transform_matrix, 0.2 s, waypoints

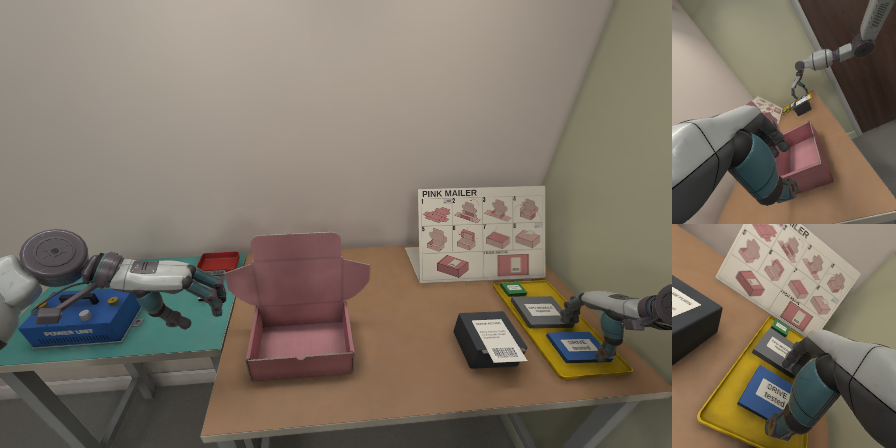R 771 -512 56, 1 -1 -100, 98 19 1, 88, tips 21 4 153, 30 112 155, 5 112 154. L 567 359 201, 15 -32 -94, -39 85 -35, 50, tips 21 -23 153, 30 -93 154, 6 -93 155. Base. Head 9 32. Camera 193 14 686, 83 14 -53, 16 -99 0
right matrix: -0.195 0.981 0.011 0.771 0.981 0.195 -0.006 -0.512 -0.008 0.009 -1.000 0.056; gripper: 0.088; thumb: 0.021 0.004 0.153; index: 0.030 0.112 0.155; middle: 0.005 0.112 0.154
left matrix: -0.907 -0.393 0.149 0.567 -0.420 0.851 -0.316 0.359 -0.003 -0.350 -0.937 0.201; gripper: 0.050; thumb: 0.021 -0.023 0.153; index: 0.030 -0.093 0.154; middle: 0.006 -0.093 0.155
base: 0.000 0.000 0.000
head: 0.163 0.563

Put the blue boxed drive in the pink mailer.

right matrix: -0.194 0.981 0.010 0.770 0.981 0.195 -0.005 -0.511 -0.007 0.009 -1.000 0.050; index: 0.030 0.113 0.155; middle: 0.005 0.113 0.154
left matrix: -0.908 -0.391 0.151 0.567 -0.419 0.851 -0.316 0.359 -0.005 -0.350 -0.937 0.201
